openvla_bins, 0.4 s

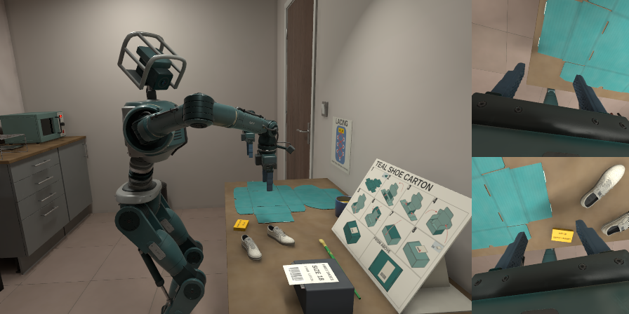R 118 98 1096, 3 96 29, 8 28 -96, 80. L 77 -15 1609, 4 99 15, 7 15 -99, 80. Base. Camera 507, -3 -98 -22

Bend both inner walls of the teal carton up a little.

128 128 128 128 128 128 185 128 128 128 128 128 128 185 142 153 124
